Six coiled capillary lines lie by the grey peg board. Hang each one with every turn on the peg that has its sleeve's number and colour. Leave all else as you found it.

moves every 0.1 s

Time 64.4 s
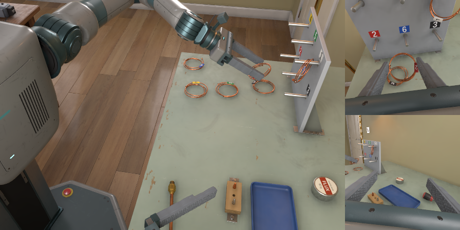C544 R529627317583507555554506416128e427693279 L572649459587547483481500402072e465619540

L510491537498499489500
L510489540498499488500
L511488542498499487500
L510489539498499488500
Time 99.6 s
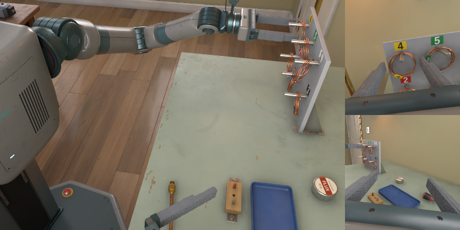C544 R529627317583507555554506416128e427693280 L597623474598503482482500402088e467661526

hold
hold
hold
hold
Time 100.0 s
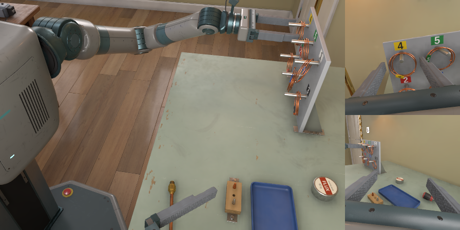C544 R529627317583507555554506416128e427693280 L597623474598503482482500402088e467661525

hold
hold
L489498501500500502500e496498504
L478498502501500505500e490492510
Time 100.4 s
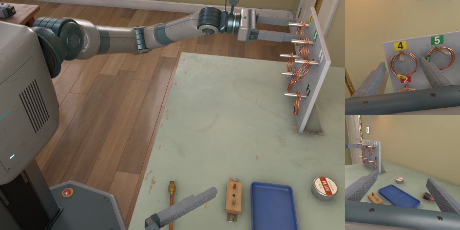C544 R529627317583507555554506416128e427693279 L596623474598503482482500402088e466661526

L463497505501500509500e481483519
L451495505502500513508e477475523
L445492499503500517500
L444489489504500520516
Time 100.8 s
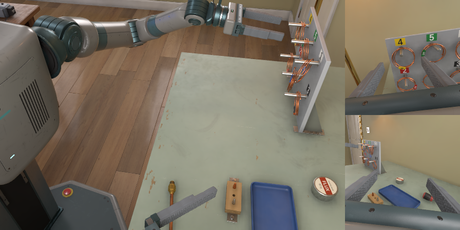C544 R529627317583507555554506416128e427693279 L583622476597515482482499402096e460655532

L447487481504500522500
L450486477504500523504
L457487478504500521500
L465489483504500517500
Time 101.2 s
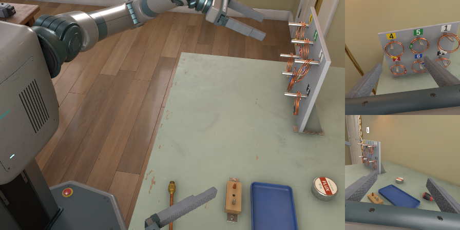C544 R529627317583507555554506416128e426693280 L568618470591538483482499402110e462637538

L477492489
hold
hold
hold
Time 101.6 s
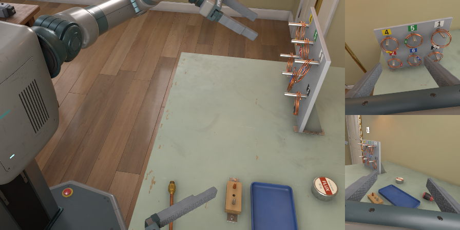C544 R529627317583507555554506416128e427693280 L562617467587546484482500402110e463628539

L498499499500500501500
hold
hold
hold
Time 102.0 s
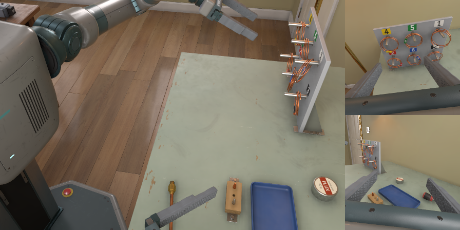C544 R529627317583507555554506416128e427693280 L562617467587547484482500402110e464628539

hold
hold
hold
hold
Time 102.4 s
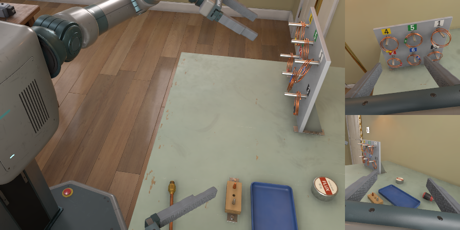C544 R529627317583507555554506416128e427693280 L562617467587547484482500402110e464628539

hold
hold
hold
hold
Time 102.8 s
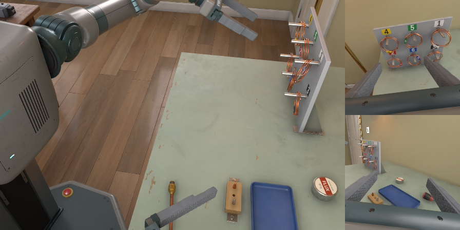C544 R529627317583507555554506416128e427693280 L562617467587547484482500402110e464628539

done
